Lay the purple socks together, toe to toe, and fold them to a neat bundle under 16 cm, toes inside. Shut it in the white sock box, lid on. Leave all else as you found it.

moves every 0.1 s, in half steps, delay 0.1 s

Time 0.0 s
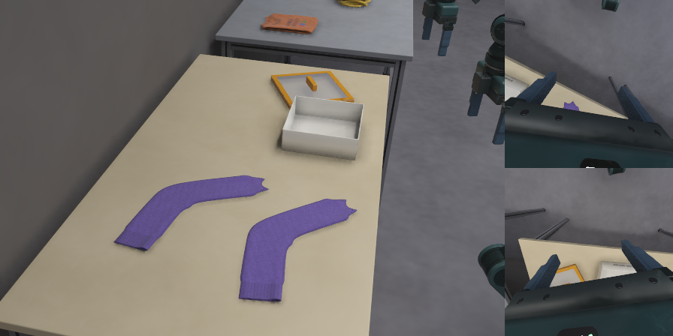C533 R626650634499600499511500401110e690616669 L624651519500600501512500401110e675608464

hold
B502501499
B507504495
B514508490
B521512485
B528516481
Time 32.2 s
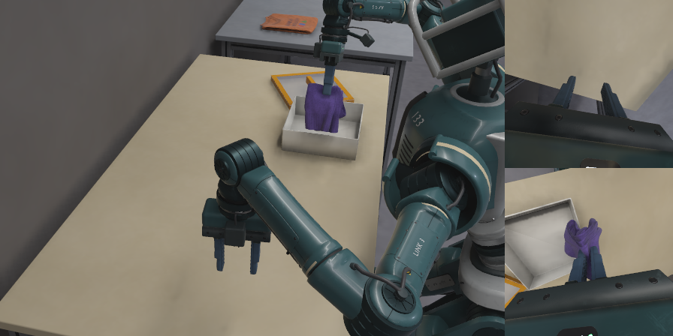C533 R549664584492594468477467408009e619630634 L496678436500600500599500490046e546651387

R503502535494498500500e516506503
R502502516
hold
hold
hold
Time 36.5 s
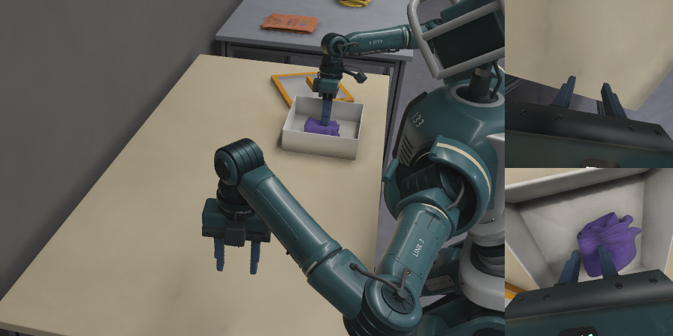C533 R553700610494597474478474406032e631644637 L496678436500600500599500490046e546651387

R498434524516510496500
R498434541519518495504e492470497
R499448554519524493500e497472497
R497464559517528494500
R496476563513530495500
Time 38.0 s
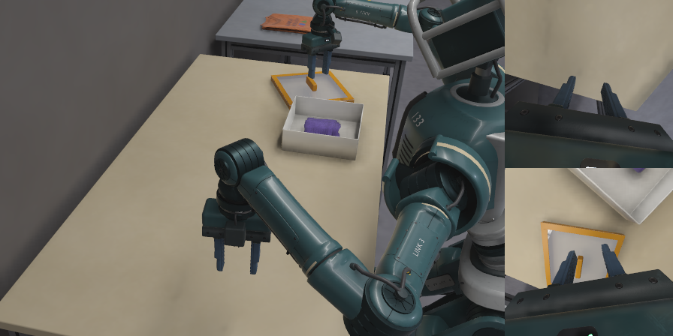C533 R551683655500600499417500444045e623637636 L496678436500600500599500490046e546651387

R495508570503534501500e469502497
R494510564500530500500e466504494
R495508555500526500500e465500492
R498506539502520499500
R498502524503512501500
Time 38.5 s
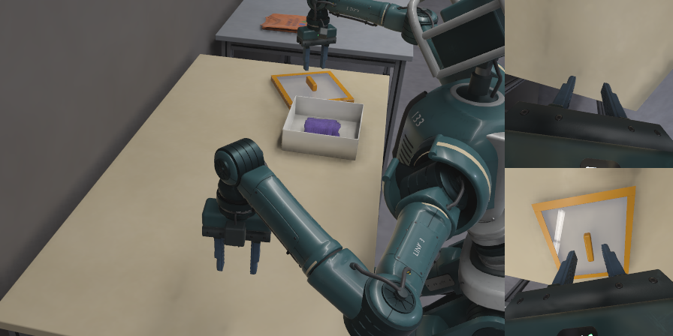C533 R550685673500600499404500471045e614637635 L496678436500600500599500490046e546651387

R498502511
R499500503500502500500
hold
R500500500
R500504500500500500497
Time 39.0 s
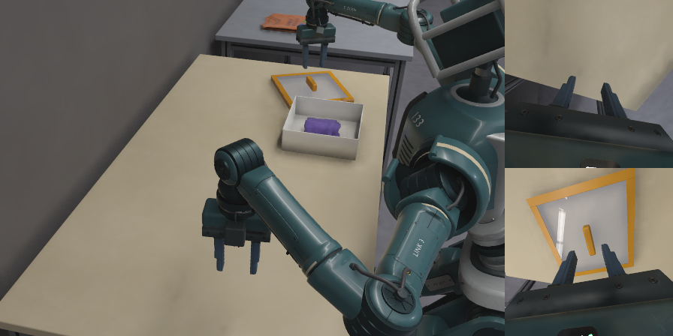C533 R549685676500600500403500477045e612637634 L496678436500600500599500490046e546651387

R501522502
R501542502
R501554502
R500556500500502500500
R500548500
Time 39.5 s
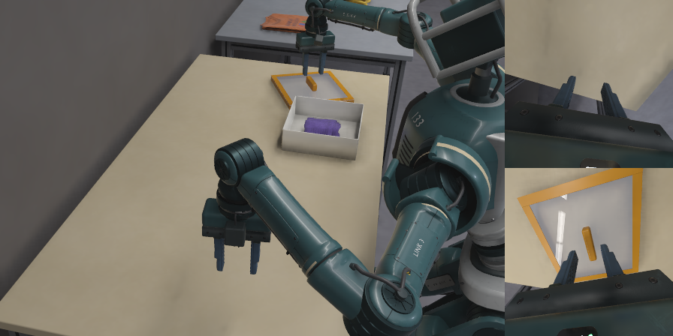C533 R549691676500600500403500477042e612640635 L496678436500600500599500490046e546651387

R500538500
R500520500
R500506500
hold
hold
R500500500500500500460
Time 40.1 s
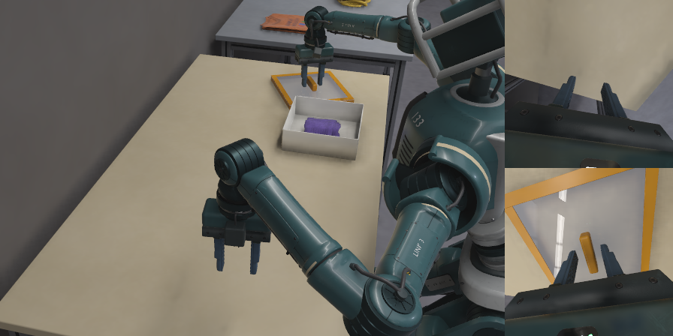C533 R549701677500600500403500478042e612644635 L496678436500600500599500490046e546651387

R500500500500500500460
R500500500500500500463
hold
hold
hold
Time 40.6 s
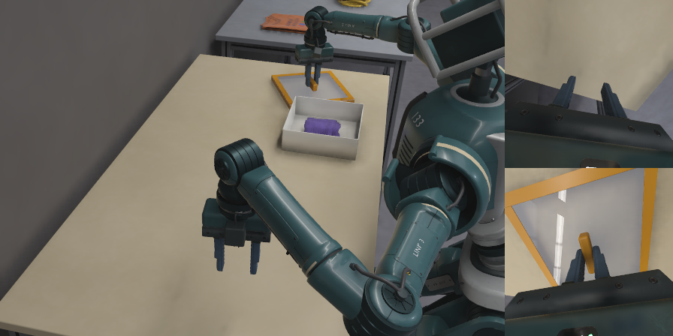C533 R549701677500600500403500478015e612644635 L496678436500600500599500490046e546651387

R500488496
R501464487
R500438478500502500500
R499416470500504500500
R500412455500508500500
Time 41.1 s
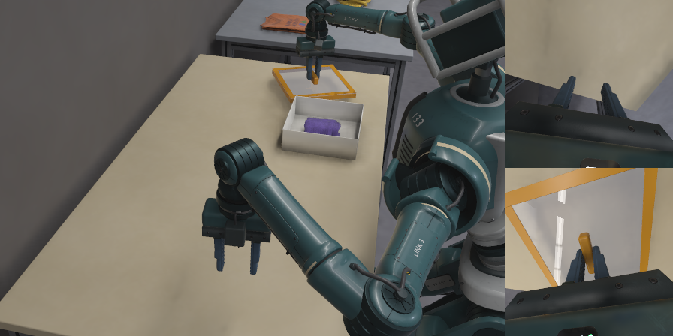C533 R550694674500600500402500478015e614641635 L496678436500600500599500490046e546651387

R503422435500512500500
R506448419500516500500
R504474404500520500500e535486502
R503494396500522500500
R505500393498522501500
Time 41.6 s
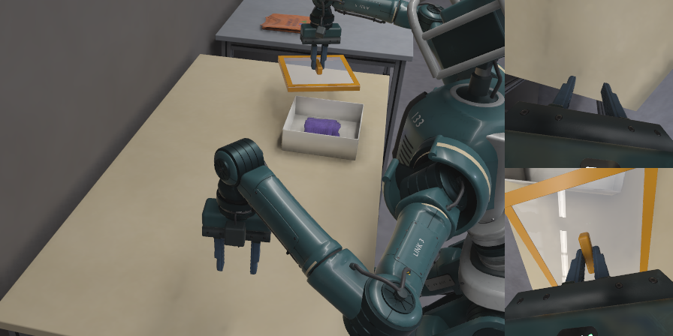C533 R550677653500600501400500493015e622635636 L496678436500600500599500490046e546651387

R505502393498524501500
R505502393497524499500
R503500394497522499500
R503502394498522501500e490490497
R502506403498518501500e488486496
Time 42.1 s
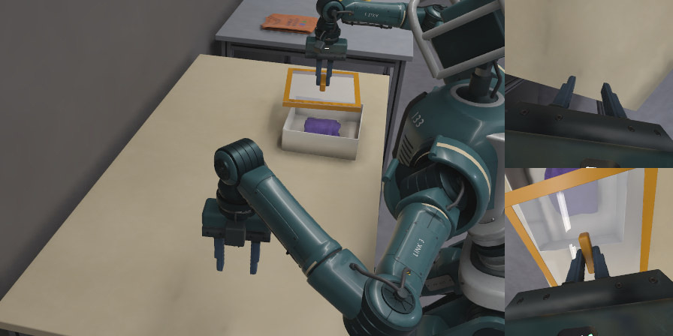C533 R551678625500600500401500514015e625634636 L496678436500600500599500490046e546651387

R503510418498512501500
R502514433498508501500
R503514445
R503510463499502498500
R500506483
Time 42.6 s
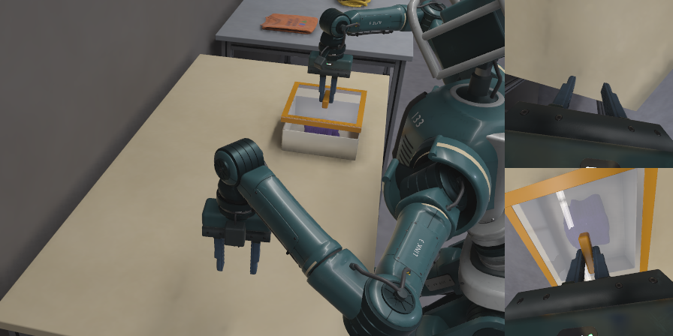C533 R552681606500600500403500523015e622632635 L496678436500600500599500490046e546651387

hold
R500500500
hold
R500504500
R500514500
R502520499
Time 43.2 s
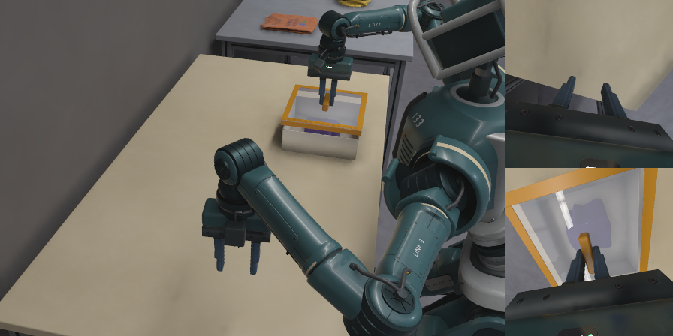C533 R552682604500600500403500523015e621632635 L496678436500600500599500490046e546651387

R501520497
R499518498
R500518500
R500518500
R500518500
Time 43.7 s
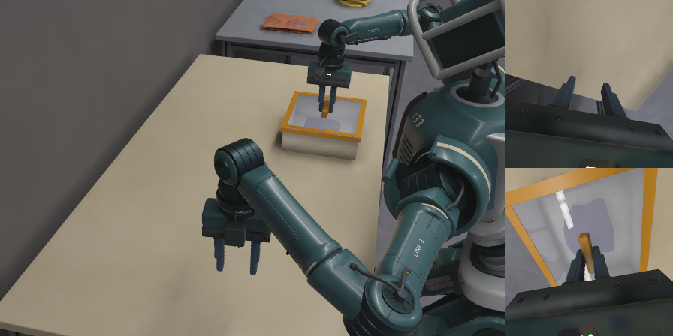C533 R552687604500600500403500523015e620634635 L496678436500600500599500490046e546651387

R500512500
hold
hold
R500504500500500500530
R498498501
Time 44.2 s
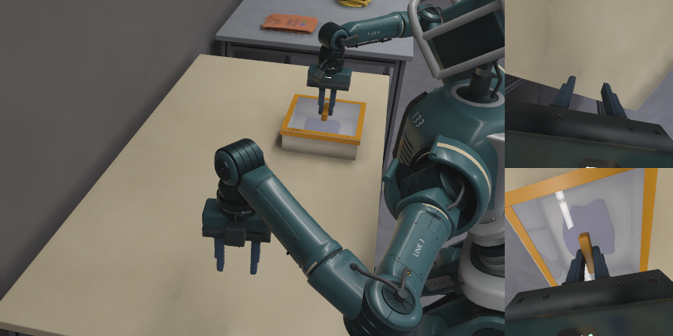C533 R552689604500600499403500523016e621635636 L496678436500600500599500490046e546651387

R498476501
R501452502e503480497
R513436512e516476496
R527430526
R546442542
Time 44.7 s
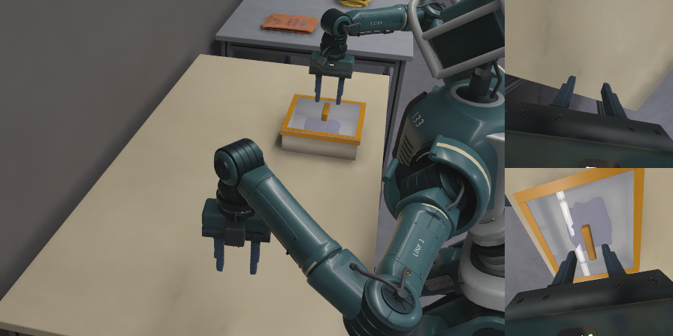C533 R554678606500600500403500523045e622632635 L496678436500600500599500490046e546651387

R557458555
R561466558
R557470553
R543478539
R530486527
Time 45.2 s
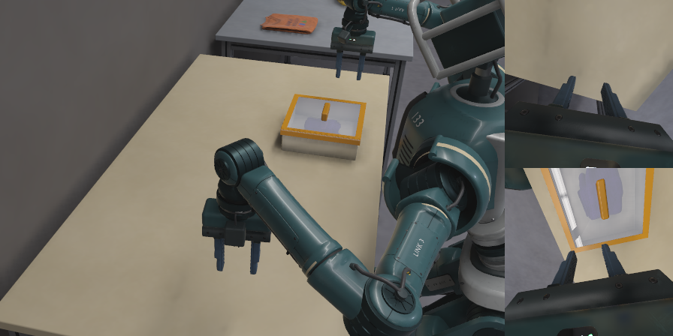C533 R568667619499600499403500523045e638635636 L496678436500600500599500490046e546651387

R514494514
R504498505
hold
hold
hold
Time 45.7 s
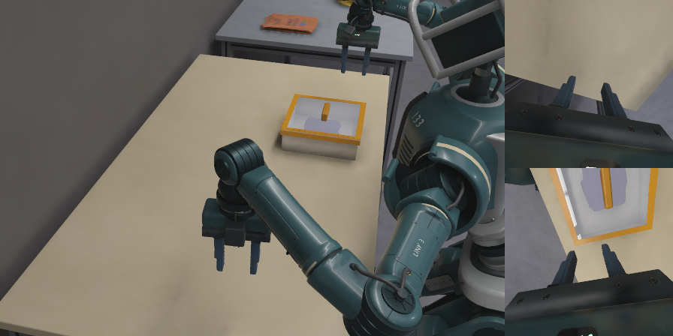C533 R571666622500600499403500523045e641636636 L496678436500600500599500490046e546651387

hold
hold
hold
hold
hold
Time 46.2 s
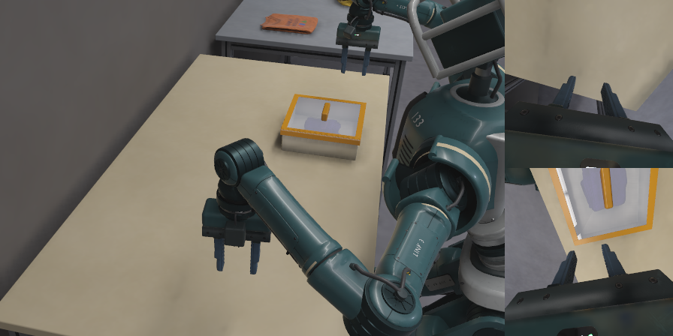C533 R571666622500600499403500523045e641636636 L496678436500600500599500490046e546651387

done
